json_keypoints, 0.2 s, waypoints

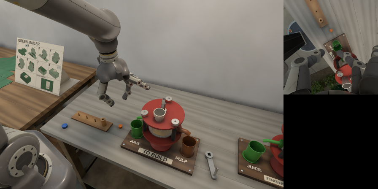R 436 9 232, 5 -2 -100, 96 -29 5, 38, tips 0 -31 176, 30 125 157, 0 29 178, -30 124 157. Base. Camera 96 -404 658, 60 51 -61, 63 -78 -3
{"arm": {"points": [430.3, 11.8, 351.8, 408.7, 17.8, 230.5, 463.8, 1.2, 233.5], "thumb": [0.0, -31.5, 175.7], "index": [30.3, 124.7, 156.9], "middle": [0.0, 29.4, 178.0], "ring": [-30.3, 124.5, 157.0]}, "base": [0.0, 0.0, 0.000]}

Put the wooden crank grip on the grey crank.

{"arm": {"points": [424.3, 65.0, 317.2, 403.7, 73.8, 195.9, 456.4, 52.6, 198.8], "thumb": [0.0, -31.3, 175.6], "index": [30.3, 124.5, 157.0], "middle": [0.0, 29.1, 177.9], "ring": [-30.3, 124.3, 157.3]}, "base": [0.1, 0.0, 0.000]}
